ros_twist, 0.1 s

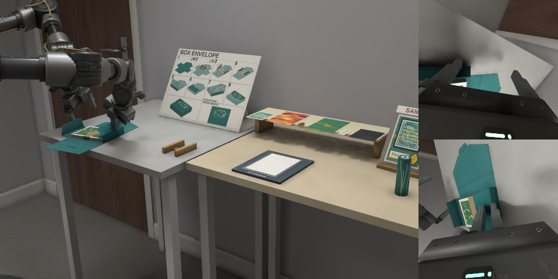R 589 41 48, -7 61 -79, 52 -65 -55, 13. L 515 250 49, 32 29 -90, 72 54 43, 110. Base. Camera 220 -1683 576, 37 87 -33, 91 -41 -3

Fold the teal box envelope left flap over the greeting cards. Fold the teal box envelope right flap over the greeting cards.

right_twist: {linear: {x: 0.000, y: 0.000, z: 0.000}, angular: {x: 0.00, y: 0.00, z: 0.00}}
right_gripper: {position: 0.015}
left_twist: {linear: {x: 0.002, y: -0.002, z: 0.062}, angular: {x: 0.00, y: 0.00, z: 0.00}}
left_gripper: {position: 0.110}
cmd_vel: {linear: {x: 0.000, y: 0.000}, angular: {z: 0.00}}
